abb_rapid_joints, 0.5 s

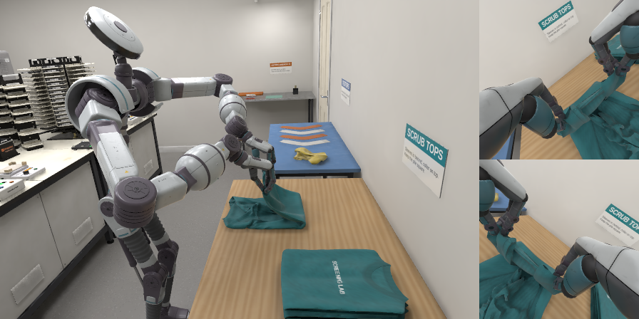R joints 57 49 -65 122 25 -69 59, 627 -109 184, 15 4 -99, 97 20 16, 0, tips 21 47 153, 30 64 155, 4 57 153. L joints 96 47 -111 122 26 -59 87, 624 89 187, 15 -4 -99, -97 21 -16, 0, tips 21 -46 153, 30 -64 155, 4 -58 153. Torso joints 558. Base. Camera 695 -1317 763, -13 93 -35, 99 11 -7
T_ROB_R: MoveAbsJ [57.0,48.9,-65.2,122.0,24.6,-69.1,59.3], vmax, fine, tool0;
T_ROB_R: g_MoveTo 0.0;
T_ROB_R: Set_thumb [21.5,47.1,152.7];
T_ROB_R: Set_index [29.8,64.4,155.4];
T_ROB_R: Set_middle [4.3,57.0,152.8];
T_ROB_L: MoveAbsJ [95.8,47.5,-110.9,122.1,25.8,-59.4,87.0], vmax, fine, tool0;
T_ROB_L: g_MoveTo 0.0;
T_ROB_L: Set_thumb [21.4,-45.9,153.2];
T_ROB_L: Set_index [29.6,-64.4,155.3];
T_ROB_L: Set_middle [4.1,-58.3,152.9];
Set_torso [557.9];
Set_base [0.0,0.0,0.0];

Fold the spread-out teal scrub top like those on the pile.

T_ROB_R: MoveAbsJ [50.4,52.2,-67.3,129.1,15.8,-69.2,64.3], vmax, fine, tool0;
T_ROB_R: Set_thumb [26.1,81.8,136.8];
T_ROB_R: Set_index [28.3,37.7,142.8];
T_ROB_R: Set_middle [7.4,48.7,147.4];
T_ROB_L: MoveAbsJ [90.2,49.9,-113.0,129.4,14.3,-64.3,93.2], vmax, fine, tool0;
T_ROB_L: g_MoveTo 0.3;
T_ROB_L: Set_thumb [26.4,-83.0,136.3];
T_ROB_L: Set_index [28.4,-37.1,142.2];
T_ROB_L: Set_middle [7.0,-50.1,148.5];
